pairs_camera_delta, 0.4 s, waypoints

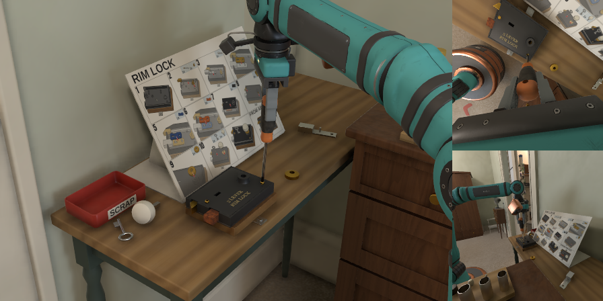R 85 -80 1145, -1 87 50, -12 -50 86, 31. Base. Camera 725, 1 -87 -50

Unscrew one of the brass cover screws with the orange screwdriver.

position x=+0 y=+2 z=+0 rotation rx=-0.5 ry=+14.2 rz=+8.1 grip=-8 | base forward=+0 left=+0 turn_left=+0.0
